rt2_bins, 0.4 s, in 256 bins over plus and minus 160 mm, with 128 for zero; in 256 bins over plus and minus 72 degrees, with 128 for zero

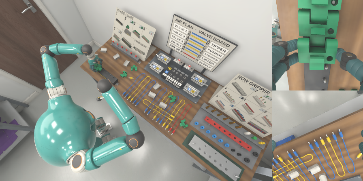R 372 11 1088, 0 0 -100, 0 100 0, 126, tips 0 -75 146, 12 74 147, -12 74 147. L 363 407 937, 0 0 -100, 93 37 0, 49, tips 0 33 145, 12 -33 147, -12 -33 146. Base. Camera 417 -300 1905, 12 34 -93, 88 -47 -6

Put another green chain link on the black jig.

0 128 128 128 128 128 128 0 128 128 128 128 128 128 128 128 128 128 128 117 128 128 128 184 128 128 128 128 128 128 128 128 128 128 128 128
